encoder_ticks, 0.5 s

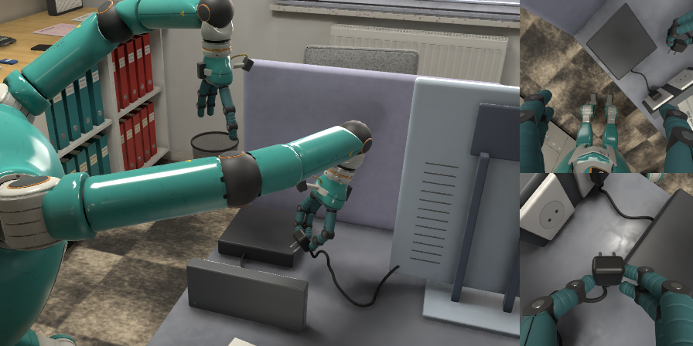R joints 120 49 -90 43 114 -105 -64, 612 -245 102, -35 5 -94, 10 99 2, 29, tips 0 -22 145, 12 26 146, -12 23 147. L joints 153 36 -88 70 -57 99 -23, 499 -36 312, 0 0 -100, 0 -100 0, 126, tips 0 75 145, 12 -74 147, -12 -74 147. Torso joints 345. Camera 58 -1089 768, 41 79 -45, 89 -45 1
3417,2604,1028,2533,3346,853,1318,29,0,-22,145,12,26,146,-12,23,147,3783,2461,1047,2843,1404,3169,1787,126,0,75,145,12,-74,147,-12,-74,147,345

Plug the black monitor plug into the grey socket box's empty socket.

3426,2461,861,2324,3391,738,979,15,0,0,136,12,5,139,-12,4,140,3777,2461,1046,2847,1403,3164,1788,126,0,75,145,12,-74,147,-12,-74,147,349
